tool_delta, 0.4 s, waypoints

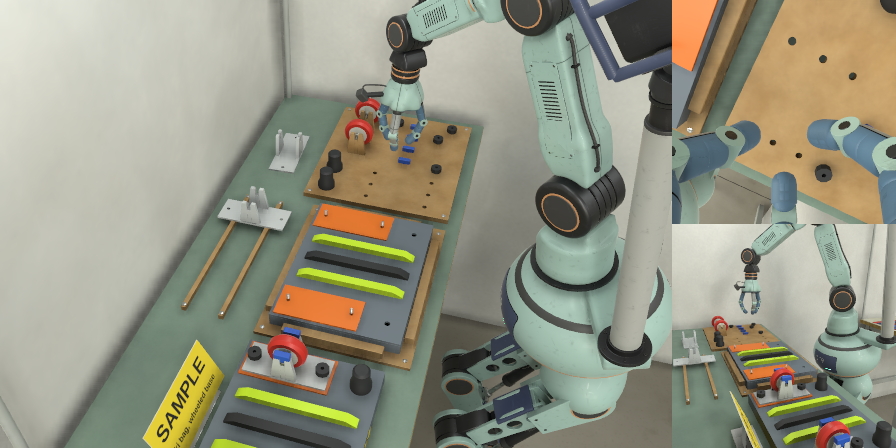R 144 918 1273, -4 100 -7, 31 7 95, 36, tips 0 -26 146, 23 13 147, -23 13 147. Base. Camera 1074, 1 68 73, 100 -1 0

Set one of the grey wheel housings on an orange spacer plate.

R500500500500500500501t500500501i500500500m500500500 B485441500
